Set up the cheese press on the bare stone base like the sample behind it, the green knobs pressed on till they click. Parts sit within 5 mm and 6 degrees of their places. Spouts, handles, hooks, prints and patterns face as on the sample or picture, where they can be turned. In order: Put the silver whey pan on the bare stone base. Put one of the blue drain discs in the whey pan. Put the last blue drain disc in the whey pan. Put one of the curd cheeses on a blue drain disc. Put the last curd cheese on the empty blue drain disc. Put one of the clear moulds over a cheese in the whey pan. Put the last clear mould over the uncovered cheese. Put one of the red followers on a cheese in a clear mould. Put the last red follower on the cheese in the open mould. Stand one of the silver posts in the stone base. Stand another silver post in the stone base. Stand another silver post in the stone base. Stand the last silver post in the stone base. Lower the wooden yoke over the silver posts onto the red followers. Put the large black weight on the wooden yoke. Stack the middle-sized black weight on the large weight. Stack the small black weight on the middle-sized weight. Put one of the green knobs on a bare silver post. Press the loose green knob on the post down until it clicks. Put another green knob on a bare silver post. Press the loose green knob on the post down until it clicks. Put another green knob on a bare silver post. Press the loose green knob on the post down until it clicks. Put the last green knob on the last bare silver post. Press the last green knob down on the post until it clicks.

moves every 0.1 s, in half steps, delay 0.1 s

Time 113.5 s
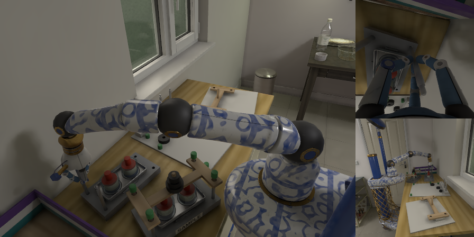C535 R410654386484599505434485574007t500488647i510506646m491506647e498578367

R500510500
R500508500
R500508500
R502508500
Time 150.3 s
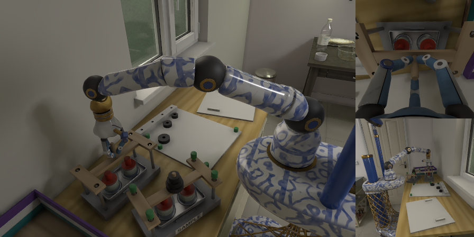C535 R439636401499600498407499463008t500488646i510506646m489506646e520564396

R500504500
R500506500
R500508500
R500508500
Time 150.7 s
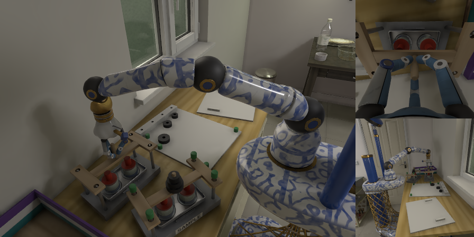C535 R439638401499600499407499463008t500488646i510506646m489506646e520564396

R500508500
R502508500
R502508500
R500508500
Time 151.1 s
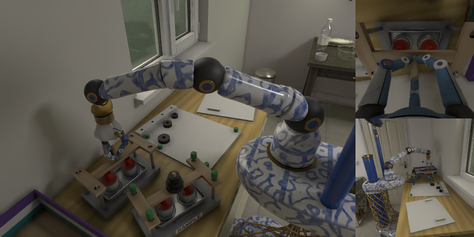C535 R439640401499600498407499463008t500488646i510506646m489506646e519565396

R500508500
R500508500
R500508500
R500508500
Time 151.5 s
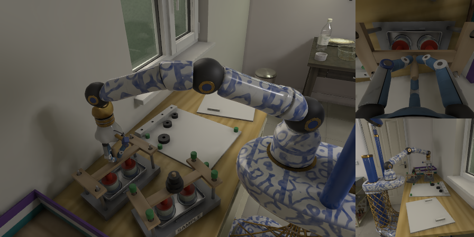C535 R439642401499600498407499463008t500488646i510506646m489506646e519565396

R502508502
R502508502
R500504500
hold
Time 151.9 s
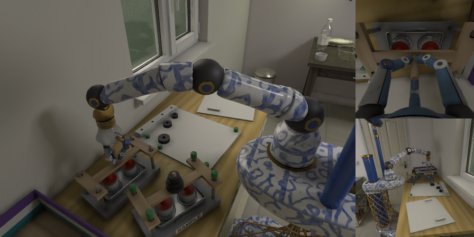C535 R439644401499600498407499463008t500488646i510506646m489506646e519566396

hold
R500500500500498500500t500512494i486491491m514492492
Rt500504498i495497497m505497497e500502492
Rt500499500i501500500m499500500
Rt500499500i501501500m499500500
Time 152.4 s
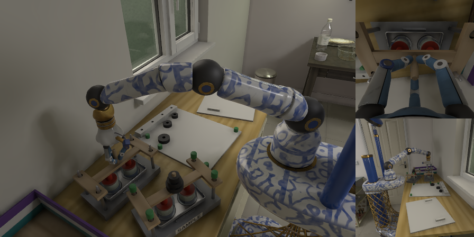C535 R439644401499600498407499462009t500488646i510506646m489506646e519566395

R500500500500498500500t500498500i501501500m499501500
R500496500t500498500i502501500m498501500
R500478500500500500500t500494500i506503500m495503500
R500458500500504500500t500489500i510506500m490506500
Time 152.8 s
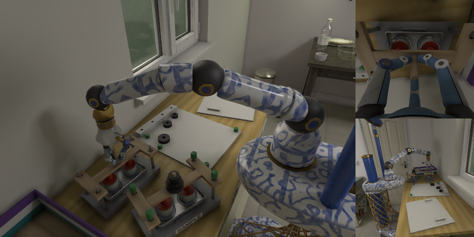C535 R439644401499600498408499461014t500485646i512507647m487507646e519566395

R500438502t500484500i514508500m486508500
R501426504500500500500t500482500i516509500m484510500
R507442513500498500500t500482500i517510500m483510500
R516464525500496500500t500486500i514508500m487508500
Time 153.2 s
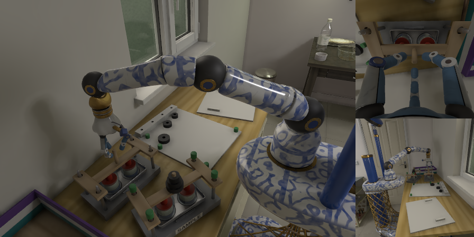C535 R439631402499600499407499463043t500469646i525514647m474514646e520563396

R528488549500490500500
R539508571500486500500
R548522584500486498500
R551532587502484498500
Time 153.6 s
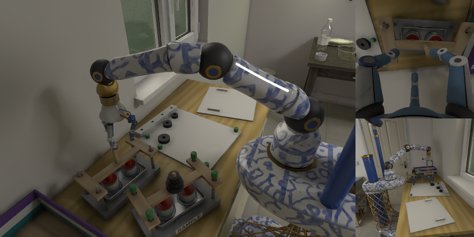C535 R445628412499600498410498456072t500456647i538522647m462522646e525555400

R551538587502484500500
R549540587502484500500
R548542585502484500500e509490533
R548544584500486500500e508496533
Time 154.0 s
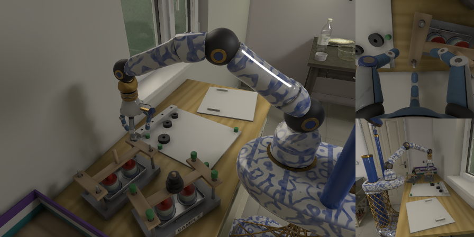C535 R456636431500600499416499446073t500455647i539522647m462522646e529549408

R547548582500486500500
R545552582502484500500
R544556578502486500500
R541562573502488500500
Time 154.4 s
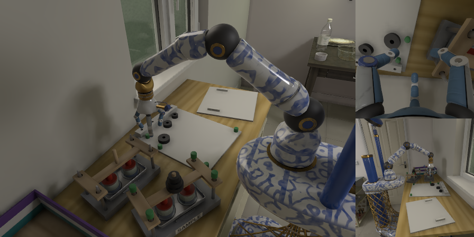C535 R466647450500600499423499436073t500455647i539522647m462522646e531549416

R537570563502488500500
R530574553500490500500
R520564532500494500500
R509548514
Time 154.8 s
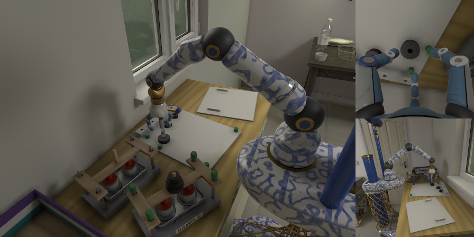C535 R474663464500600500429500429073t500455647i539522647m462522646e530555426

R503524503
hold
hold
hold
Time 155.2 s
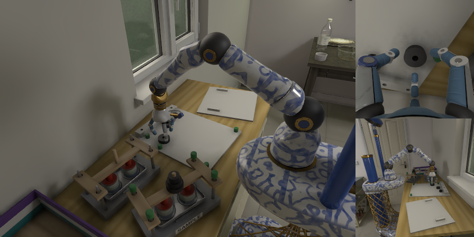C535 R476669466500600500430500429073t500455647i539522647m462522646e528558429

R500500500
hold
R500506500t500505500i496498500m504498500
R498518498
R496526499t500505500i496498500m504498500
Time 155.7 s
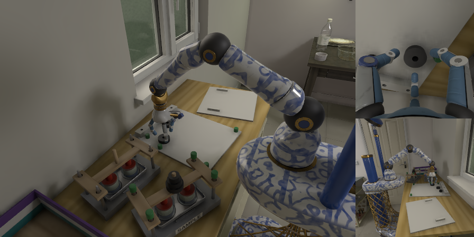C535 R476671466500600500430500429070t500457647i537522647m463521646e528558429

R498526498t500505500i496497500m504498500
R500520500t500505500i496497500m504498500
Rt500505500i496497500m504498500
Rt500505500i495498500m504497500
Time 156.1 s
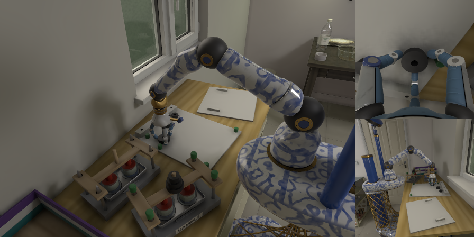C535 R475676466500600500430500429059t500464647i533519647m467519646e526562430

Rt500505500i495498500m504497500
Rt500499500i495498500m504497500
Rt500501500i499499500m501499500
Rt500506498i493496498m507496498
Rt500513496i487493495m513493495
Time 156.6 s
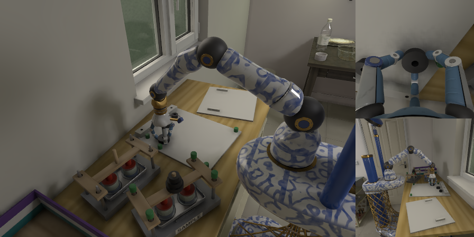C535 R475675466500600500430500429051t500466647i529517647m470517647e526562430

Rt500515495i483490493m517491493
hold
Rm516491494
R500488500
R500470498
R496446491e510472479
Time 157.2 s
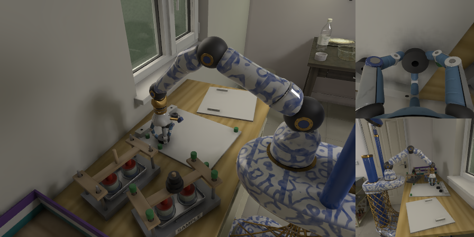C535 R475674466500600500430500429049t500468646i528516646m471516646e527561430

R487422480500504500500
R479414464500506500500
R472416451500508500500
R468424440500510500500
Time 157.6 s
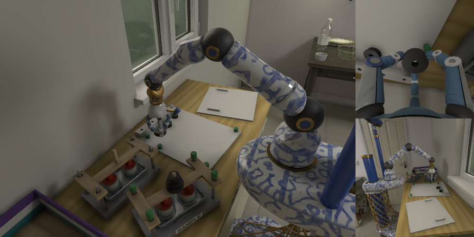C535 R472658460500600500427500431049t500468646i528516646m471516646e530554424

R462432433500512500500
R459440429500514498500
R458444425500514498500
R458450421500514500500
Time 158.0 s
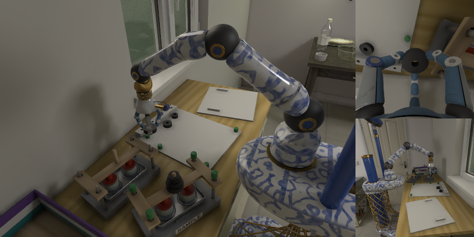C535 R463643445500600500421501439049t500468646i528516646m471516646e531549415

R455454420500514502500
R455458420500514500500
R455460418500514500500
R455462418500514500500
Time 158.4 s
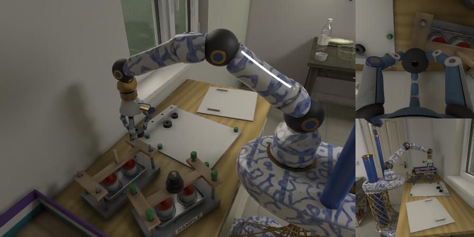C535 R453634427501600501415501448049t500468646i528516646m471516646e529550406

R454464416498514500500
R455470420498514500500
R458478425500512500500i484489493m516492494
R465492438500510502500
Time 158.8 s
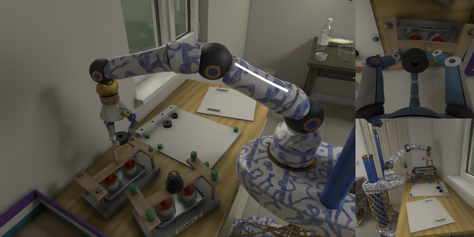C535 R443627409501600500410501457049t500468646i528516646m471516646e524557399

R479508462500508502500
R490512482
R497506495498500500500
hold
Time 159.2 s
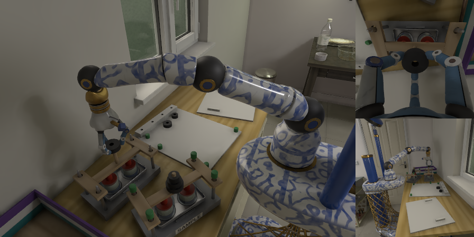C535 R439628401500600501408501461049t500468646i529516646m471516646e520564396

hold
hold
R500504502
R503512503
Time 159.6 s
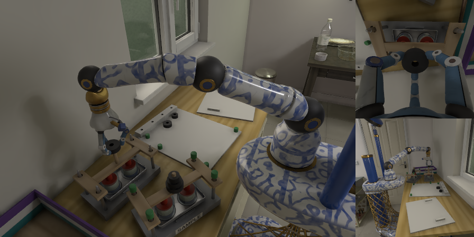C535 R439628401500600500408500461049t500468646i529516646m471516646e520564396

R503516503
R502518500
R500528500e497506488
R500540500e495508489
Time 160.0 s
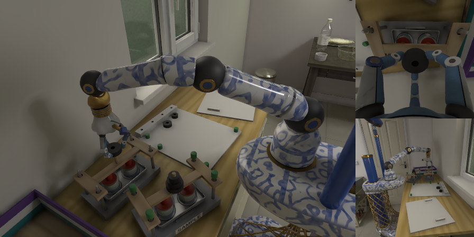C535 R439633401500600500408500461049t500468646i529516646m471516646e520564396

R500546500
R502548500
R502538500
R502526500
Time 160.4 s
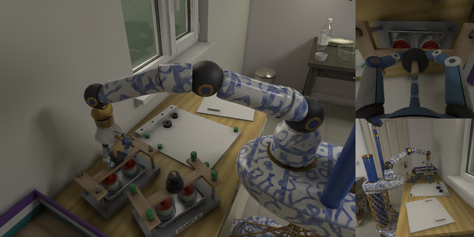C535 R439644402501600500408501461049t500468646i529516646m471516646e518566395

R500512500
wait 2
Rt500510497i487493495m512494496
R502500500500502500500t500503499i496497499m504498499
Rt500499500i501500500m499500500
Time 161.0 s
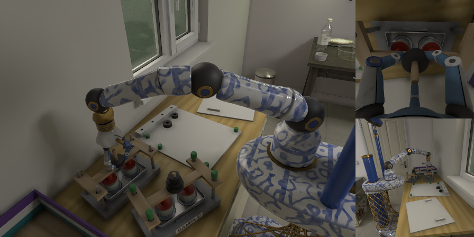C535 R439646401500600500408500461049t500468646i529516646m471516646e518568394

R500500500t500499500i501500500m499501500
R500500500500502500500t500498500i501501500m499501500
R500496500t500498500i502501500m498501500
R500478500500498500500t500495500i504503500m496502500
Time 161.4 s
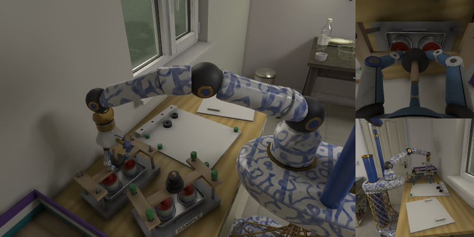C535 R439646401500600500407500462054t500465646i530517646m470517646e518567394

R500454502m496502500
R508434508500500500500
R516428517500506500500
R530440534500512500500
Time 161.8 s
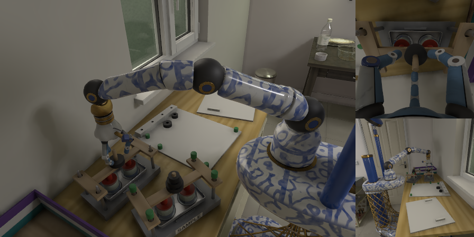C535 R440637402500600500408500462062t500461646i534520646m466519646e520564395

R542462550500518500500
R554488568500524500500
R561510580502528498500
R563526586502528498500
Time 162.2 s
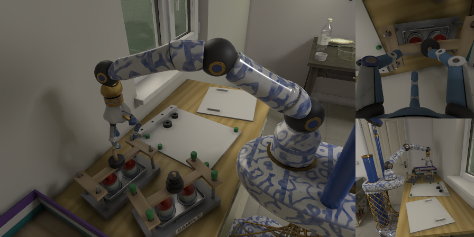C535 R448629413499600500403499475063t500461646i534520646m466520646e527552398

R557538588500528500500e519480520
R553542588500528500500
R547540588502528500500
R543542591502528500500
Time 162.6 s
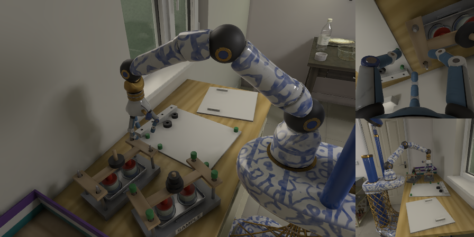C535 R461637432500600500400500496063t500461646i534520646m466520646e532546403

R540544594500528500500
R536544596500528500500
R532542595500528500500
R526544597502528500500
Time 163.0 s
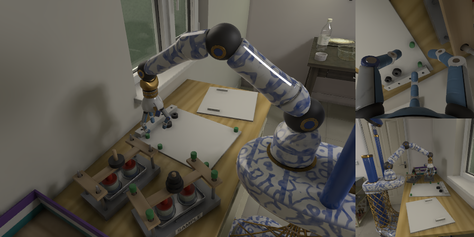C535 R470646453500600500402500518063t500461646i534520646m466520646e531548412

R522544598502528500500
R518546598500528500500e479548552
R514546597500528500500
R509548594502526500500
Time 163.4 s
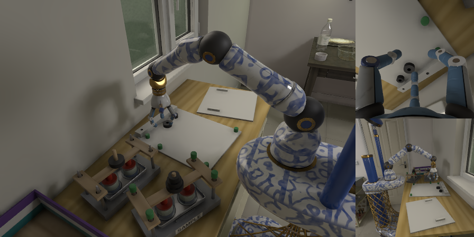C535 R476656475500600499408500539063t500461646i534520646m466520646e527557424

R507550587502524502500
R504544565502518502500
R501534541500512502500
R498518519
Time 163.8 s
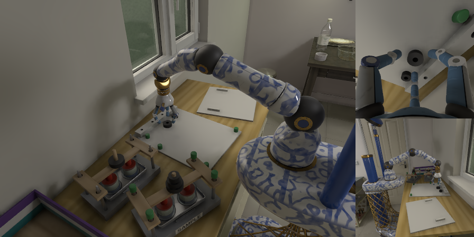C535 R478667493501600500416501555063t500461646i534520646m465520646e525571437

R499504506
hold
hold
hold
